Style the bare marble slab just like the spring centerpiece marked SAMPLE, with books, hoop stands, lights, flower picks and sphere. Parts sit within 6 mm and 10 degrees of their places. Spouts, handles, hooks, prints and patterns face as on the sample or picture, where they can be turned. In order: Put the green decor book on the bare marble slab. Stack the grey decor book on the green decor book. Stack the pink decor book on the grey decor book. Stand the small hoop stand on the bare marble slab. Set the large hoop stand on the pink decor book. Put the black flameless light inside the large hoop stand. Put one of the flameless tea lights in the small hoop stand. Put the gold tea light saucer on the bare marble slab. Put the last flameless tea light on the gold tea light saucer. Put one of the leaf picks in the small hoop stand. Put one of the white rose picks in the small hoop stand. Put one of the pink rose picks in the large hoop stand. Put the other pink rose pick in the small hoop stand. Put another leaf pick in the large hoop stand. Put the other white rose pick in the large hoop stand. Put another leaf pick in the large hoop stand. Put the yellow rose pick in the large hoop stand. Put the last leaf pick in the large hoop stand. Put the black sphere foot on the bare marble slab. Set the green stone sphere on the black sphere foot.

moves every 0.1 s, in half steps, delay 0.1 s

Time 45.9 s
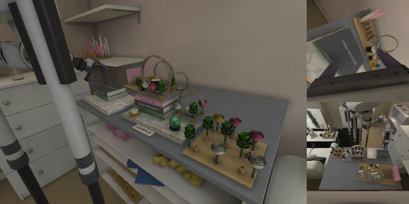C523 R419550496559564550560424526104e321501399

R553468590518534538460
R555470591517534536467
R555474591515536535500
R555476591515538535500
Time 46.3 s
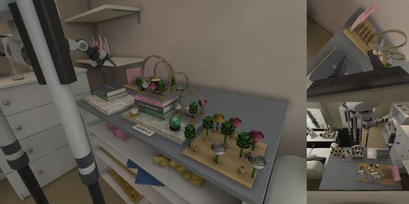C523 R431544515552573544582442499054e331491426

R553478591512540534500
R553482591512540534500
R553488590511540532500
R552498588511542532500
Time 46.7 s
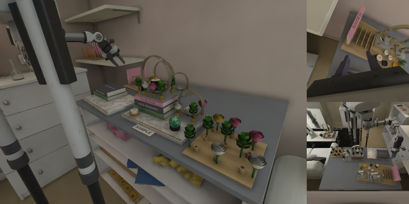C523 R442540534544582536589465470050e348486449

R552506588509542531500
R550516586509544531500
R546526583508544529500
R540534573507540525500
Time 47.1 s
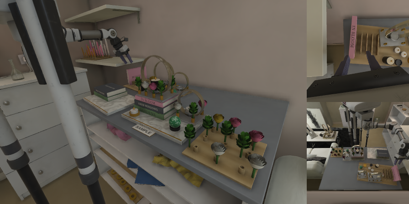C523 R453542552536589529580487441050e369488465

R534538560505532520500
R522534543503524514500
R513526530501516510500
R505514515502508506500
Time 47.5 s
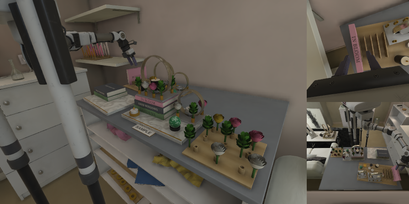C523 R460549563530593523565498424050e390494474

hold
hold
hold
R498500501
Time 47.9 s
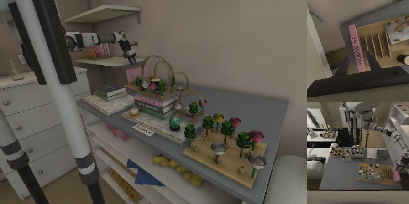C523 R460550564529593523564499423050e394495475

R501502502
R504514505
R507530508
R510540511
R512540511500500500460
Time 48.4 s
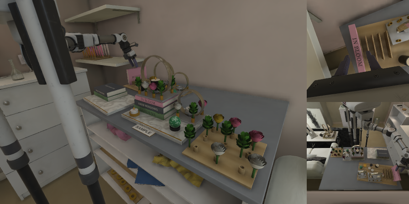C523 R461553565529593523564499423050e395496475

R512536511
R509530507
R506520504
hold
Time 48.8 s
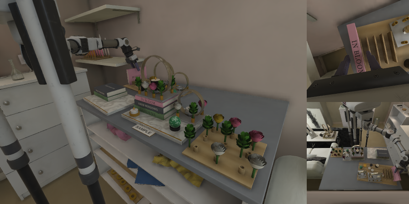C523 R463560567529593523564499423050e399501476

R501500502
hold
hold
hold
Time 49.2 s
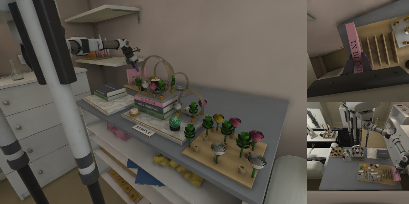C523 R463562568529593523564499423021e400502476

hold
R500484500
R500466500
R500444500
R499434498
R500440500
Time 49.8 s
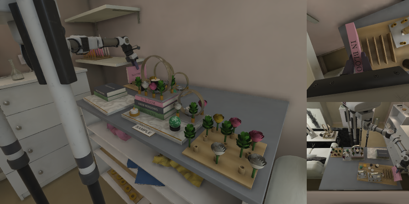C523 R463556568529593523564499423021e400499476

R500456500
R500478500
R500492500
R500498500
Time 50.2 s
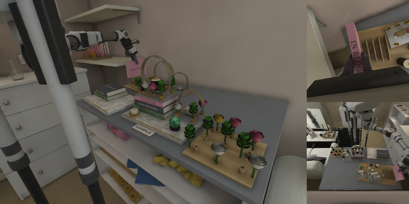C523 R463546568529593523564499423021e401494476

hold
hold
B496495499
B490485498
B485475497
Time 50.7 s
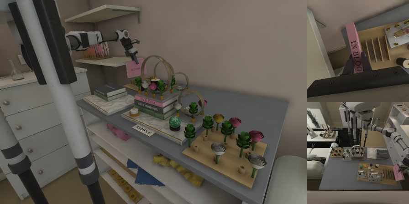C523 R464547567529593523564499423021e401494475

B482469496
B481468495
B483472496
B487480497
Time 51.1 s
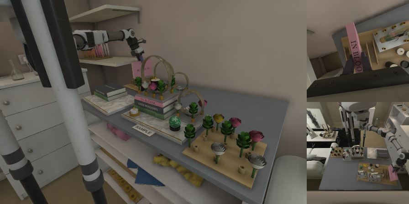C523 R478546555529593523563500422021e413494466

hold
hold
hold
hold
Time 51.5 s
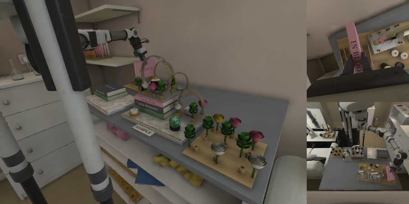C523 R482547552529593523563500422021e418494461

R503496497
hold
hold
hold
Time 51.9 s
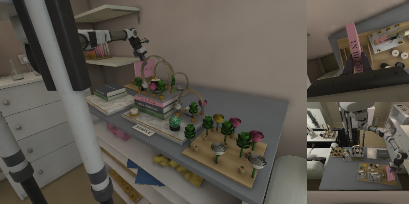C523 R482547552529593523563499422021e417494461

hold
R490496491501492497500
R478496480502482495500
R460494465503470490500
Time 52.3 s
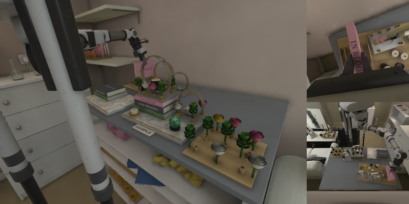C523 R481547551529593524566499425021e416494461

R450494454504460486500
R440496445502454482500
R436498440503452478500
R436498438502450476500
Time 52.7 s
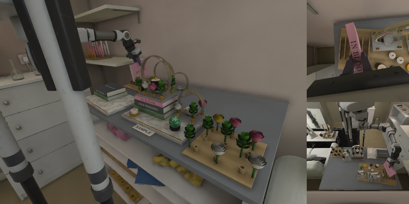C523 R470546541530588536584493447021e394489455

R436496438501450474500
R438496437501452472500
R436498440503452471500
R436498440502454470500
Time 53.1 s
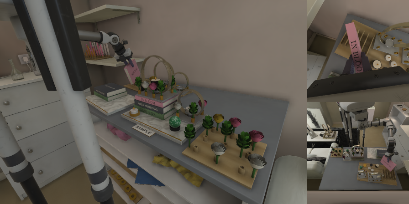C523 R457545528532581549595476479021e373483442

R436496440503454467500
R436496440503456465500e424526423
R438496439502458463500e425544418
R436496440501458461500e426560411
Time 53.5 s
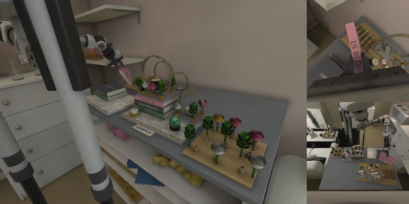C523 R443544515532572561588454508021e357483426

R436496438503460461500e434566404
R436496440502462459500
R438498439502464459500
R442502444503466461500
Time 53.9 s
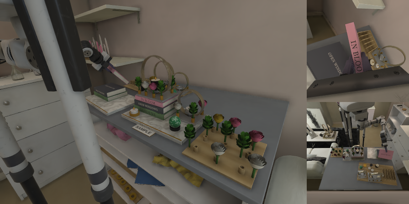C523 R430543503533562571566431530021e343497406

R449508452503472465500e477590400
R467520467502482476500e489566427
R483526483502492487500
R495520493
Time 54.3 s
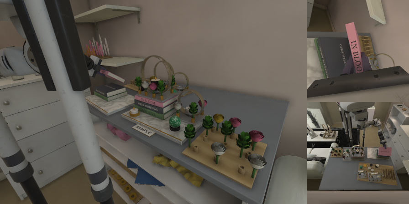C523 R421546494532554578543418538021e337515386

hold
R500500500
hold
R500498500501500497500
hold
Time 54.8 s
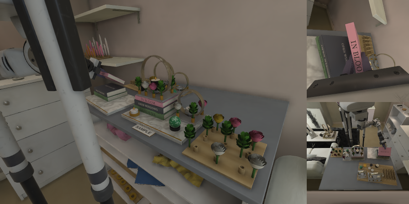C523 R421548494532553578543418539021e337518384

R500504500
R500514500
R500522500
R500522500
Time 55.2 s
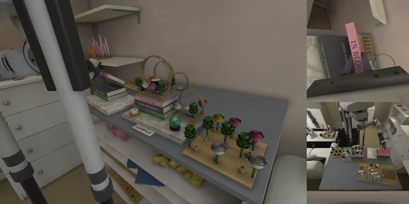C523 R421549494533553578542418538021e337519384

R500516500500498500540
R500506500500498500540e501500502
R500500500500500500540e498492501
R500498500500500500540
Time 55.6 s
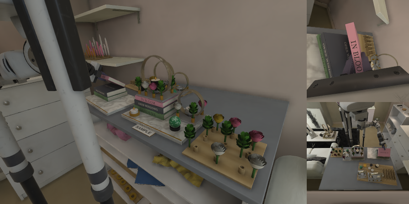C523 R421553494532553578542418539021e338522384

R500500500500500500540
R500498500500500500540
R500500500500500500540
R500500500500500500536
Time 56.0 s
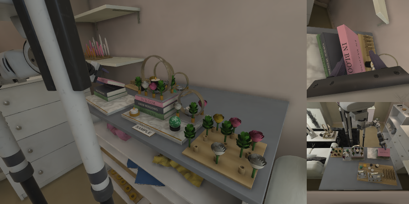C523 R421553494532553578542418539074e338522384

hold
hold
hold
hold
R497502497
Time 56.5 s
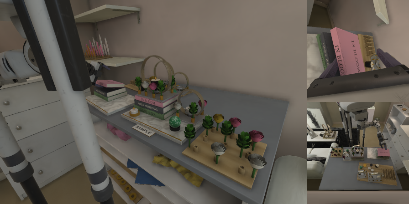C523 R421553494532553578542418539110e338522384

R490506491
R485510486
R482508485
R484504484
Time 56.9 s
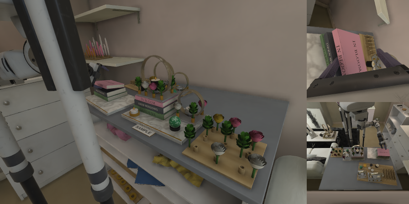C523 R419554492532553578542418539110e338522381

R486500486
R487500488
R487500488
R488500491e497486484
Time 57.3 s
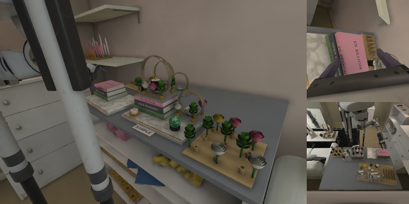C523 R416555489532553578542418539110e337521376

hold
hold
hold
R500482494500500500460
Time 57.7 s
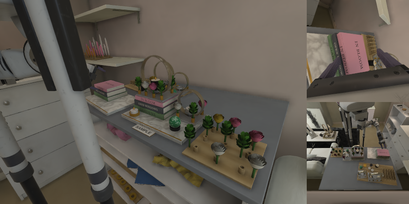C523 R415555488532553578542418539110e337520374

R506464487498500501460
R532456489491500505460e497454539
R568458495486500507460e498444585
R596466502480502509462e515438633
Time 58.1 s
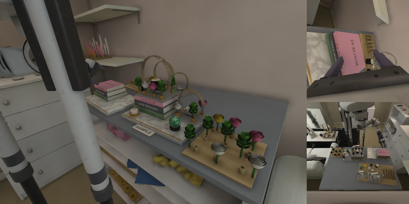C523 R419547486531557576543420542083e336515376

R613474507476502511500
R620482509474500511500e557442673
R623488507474500511500e576438666
R623494507474500511500e593448656
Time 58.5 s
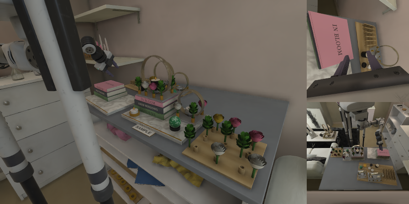C523 R442543488526572565549432555052e343502407

R623500507474500509500e607458640
R623502507474500509500e616466625
R623506505474502511500e628472610
R623506505474502511500e633480595
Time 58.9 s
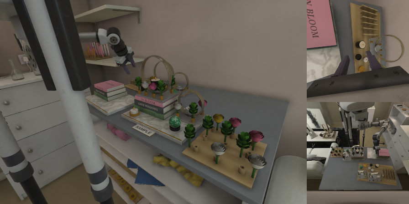C523 R468543489520585549554448566052e364492437

R622506508474502511500
R623506507475500509500
R623508505475500509500
R623508505476502511500
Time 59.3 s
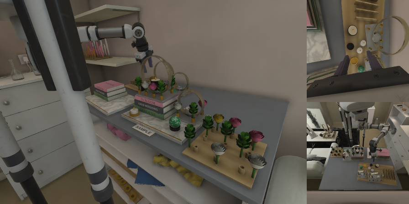C523 R493545491513594532558466574052e393489455

R621508506474502511500
R623506505474500509500
R621506506475500509500
R610506506479500507500
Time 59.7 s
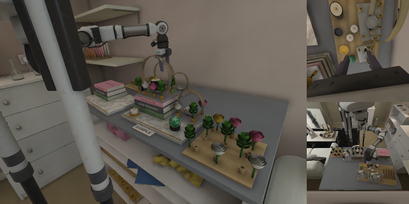C523 R519546492505599513560486579052e424491461

R596506507481500507500
R570504505485500505500
R548502504491500503500
R523502505
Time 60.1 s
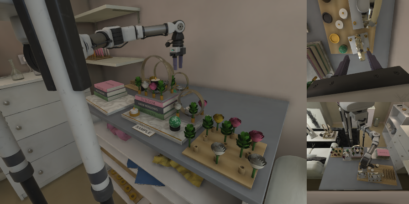C523 R537548492500600500561500579052e452494458

R507500502
hold
hold
hold
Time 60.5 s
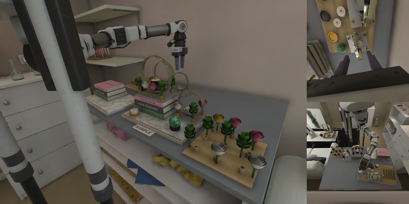C523 R539548493500600500561500579052e456494456

R501512502
R501526504
R501536502
R501536502500500500460
R500532500499500498460
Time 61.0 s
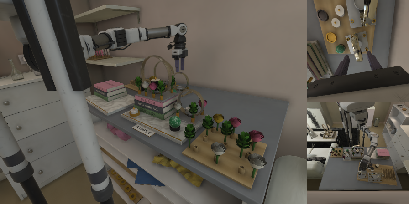C523 R539552493500600500561500579052e456496457

R500526500499500498460
R500516500500500500500
R500508500500500500468
R500502500
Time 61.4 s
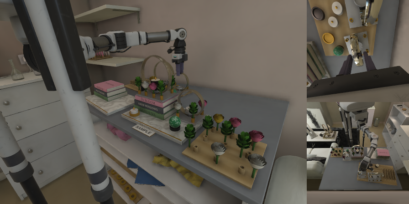C523 R539558493500600500561500579027e456499457

hold
hold
R500482500500502500500
R500462500500508500500
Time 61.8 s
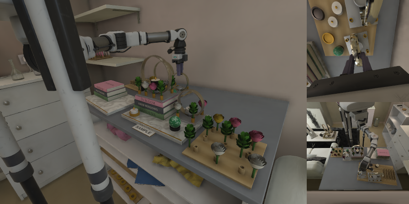C523 R539558493500600500561500579021e456499457

R500440500500524500500
R497430499500542500500
R490436497502552499500
R479446495502554499500
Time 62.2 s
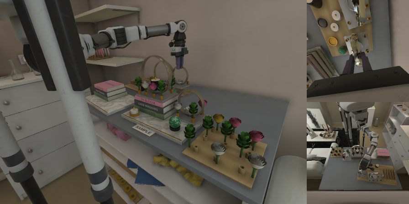C523 R538546493500600499577500564021e456494456

R467458490500556500500
R457464487500556500500
R452472483500556500500
R447474483500556500500
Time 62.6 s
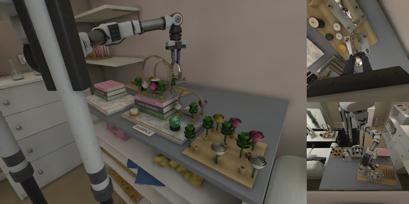C523 R531538491500600500596500529021e449490458

R445476481500556500500
R442478480500556500500
R440480481500556500500e437504507
R440482481500556500500e438504505
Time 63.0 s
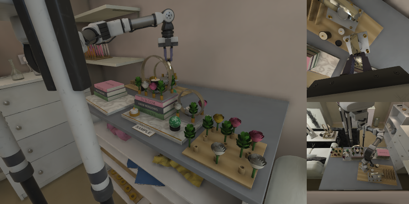C523 R520534487500600500599500488021e435487460

R440482481500558500500
R440482479500558500500
R438484480500556500500
R438486480498556501500e437480490
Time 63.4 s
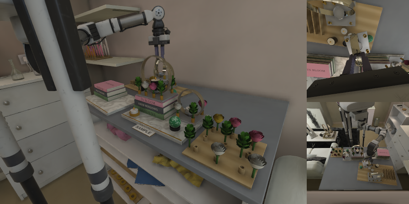C523 R507530483501600500586499448021e422488461

R440490479499556503500e436476487
R440490479501556502500e440486487
R440494479500556500500
R440496481500556500500e437498484
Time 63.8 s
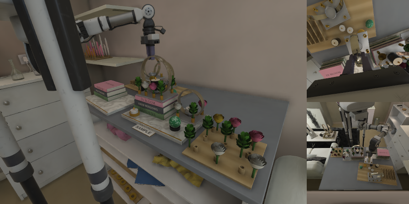C523 R494528478500600500558500418021e409485458

R442500480500556500500e440484479
R444502479500556500500e444490479
R445508481500556500500
R445514483500558500500
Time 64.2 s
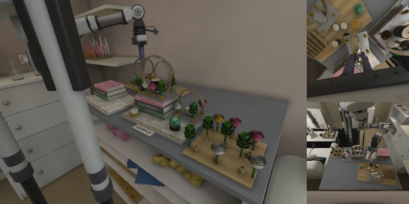C523 R482529474501600500520500402021e396484455

R445518483500558500500
R447522483498556501500e450510477
R449530482498556501500e450498473
R452536483501556502500e451512475
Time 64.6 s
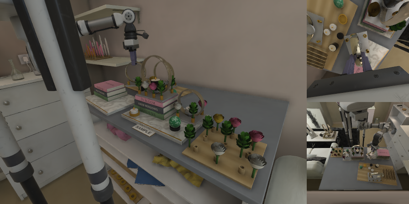C523 R471533471501600499479499402021e385488451

R452540483500556500500e453526476
R454544484498556501500e456534477
R455546486500554500500e458540477
R461546486500548500500e462538477
